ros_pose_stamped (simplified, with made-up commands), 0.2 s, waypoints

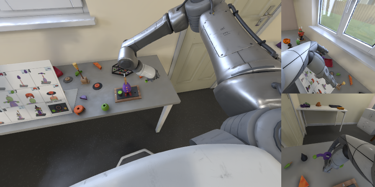R 569 -234 88, 39 -27 -88, -63 -78 -4, 16, tips 16 29 122, 18 74 123, 7 48 71, -11 46 63. L 601 351 473, 54 -46 -71, -61 -79 5, 104, tips 9 10 133, 25 -112 135, 6 -113 135, -11 -113 131. Base. Camera 126 -21 551, 57 -19 -80, -31 -95 0
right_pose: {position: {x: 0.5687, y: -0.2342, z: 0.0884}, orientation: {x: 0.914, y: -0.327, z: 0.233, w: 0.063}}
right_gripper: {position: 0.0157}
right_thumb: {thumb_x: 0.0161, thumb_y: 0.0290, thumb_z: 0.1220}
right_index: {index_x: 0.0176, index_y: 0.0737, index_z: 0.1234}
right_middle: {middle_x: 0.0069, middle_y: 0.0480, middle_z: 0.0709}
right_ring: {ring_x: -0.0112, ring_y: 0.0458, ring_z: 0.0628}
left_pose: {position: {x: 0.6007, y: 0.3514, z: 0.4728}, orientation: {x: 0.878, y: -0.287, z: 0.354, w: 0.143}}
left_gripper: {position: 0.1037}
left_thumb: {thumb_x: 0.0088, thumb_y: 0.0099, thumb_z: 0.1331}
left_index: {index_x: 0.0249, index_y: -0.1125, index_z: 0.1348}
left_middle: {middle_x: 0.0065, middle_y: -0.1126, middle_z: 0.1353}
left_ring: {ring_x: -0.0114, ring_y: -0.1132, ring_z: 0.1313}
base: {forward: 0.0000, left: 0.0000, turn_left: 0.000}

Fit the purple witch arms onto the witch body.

right_pose: {position: {x: 0.5668, y: -0.2237, z: 0.1048}, orientation: {x: 0.939, y: -0.245, z: 0.238, w: 0.048}}
right_gripper: {position: 0.0004}
right_thumb: {thumb_x: 0.0161, thumb_y: 0.0357, thumb_z: 0.1210}
right_index: {index_x: 0.0186, index_y: 0.0667, index_z: 0.1214}
right_middle: {middle_x: 0.0071, middle_y: 0.0480, middle_z: 0.0685}
right_ring: {ring_x: -0.0111, ring_y: 0.0468, ring_z: 0.0608}
left_pose: {position: {x: 0.6007, y: 0.3515, z: 0.4728}, orientation: {x: 0.878, y: -0.287, z: 0.354, w: 0.143}}
base: {forward: 0.0000, left: 0.0001, turn_left: 0.001}
